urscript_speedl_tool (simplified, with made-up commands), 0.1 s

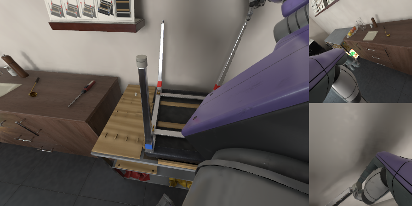R 431 53 608, 21 98 1, 58 -13 80, 6, tips 15 32 123, 16 61 125, 7 45 63, -11 43 55. L -520 -58 -177, 0 100 0, 77 0 -64, 96, tips 15 12 123, 21 -106 124, 4 -106 125, -13 -107 122. Base. Head -50 45. Camera 533, 0 71 71, 100 0 0

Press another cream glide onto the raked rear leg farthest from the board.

right: speedl(in_tool([0.003, -0.003, 0.008, 0.00, 0.00, 0.00]), a=5)
right: rq_move(255)
right: set_thumb([0.000, 0.000, 0.000])
right: set_index([0.000, 0.000, 0.000])
right: set_middle([0.000, 0.000, 0.000])
right: set_ring([0.000, 0.000, 0.000])
left: speedl(in_tool([0.000, 0.000, 0.000, 0.00, 0.00, 0.00]), a=5)
left: rq_move(0)
left: set_thumb([0.000, 0.000, 0.000])
left: set_index([0.000, 0.000, 0.000])
left: set_middle([0.000, 0.000, 0.000])
left: set_ring([0.000, 0.000, 0.000])
set_base([0.000, 0.000, 0.00])
set_head([0.00, 0.00])
